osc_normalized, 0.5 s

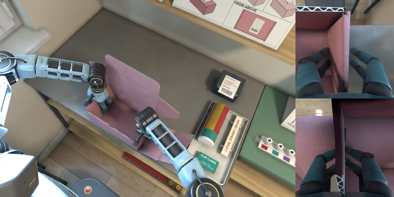R 478 -63 21, 12 1 -99, -1 100 0, 0, tips 18 -8 129, 19 5 130, -19 6 130, -19 -6 130. L 458 199 38, -12 4 -99, -2 100 5, 46, tips 19 20 131, 19 -42 131, -19 -44 131, -19 22 131. Base. Camera 182 -206 940, 42 23 -88, 56 -83 5

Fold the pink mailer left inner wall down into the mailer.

[0.000, 0.000, 0.000, 0.000, 0.000, 0.000, 1.00, 0.000, 0.000, 0.000, 0.000, 0.000, 0.000, 0.000, 0.000, 0.000, 0.000, 0.000, 0.000, 0.000, 0.000, 0.000, 0.000, 0.000, 0.000, 0.34, 0.000, -0.051, 0.000, 0.000, 0.000, 0.000, 0.000, 0.000, 0.000, 0.000, -0.037, -0.001, 0.000, 0.000, 0.000]
